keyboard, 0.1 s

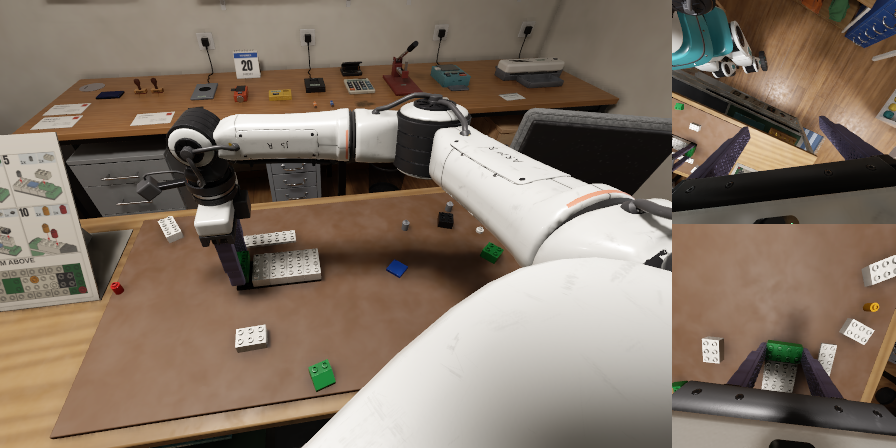R -182 462 386, 0 100 1, -15 -1 99, 62. L -454 96 -147, 0 100 0, -73 0 -68, 128. Base. Head -43 43. Camera 1371, 0 68 73, 100 0 0

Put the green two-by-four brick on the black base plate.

R> d2 f3 s1 x10
